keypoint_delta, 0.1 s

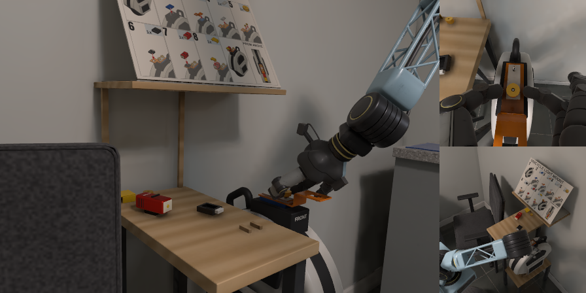R 166 228 788, -49 69 53, 76 3 65, 36, tips 0 -30 158, 30 111 167, 0 29 160, -30 112 167. Base. Camera 1059, 1 15 99, 100 -3 0

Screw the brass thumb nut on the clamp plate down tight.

R500500500497500497504500503t500499500i500513491m500500500r500512491 B500500500
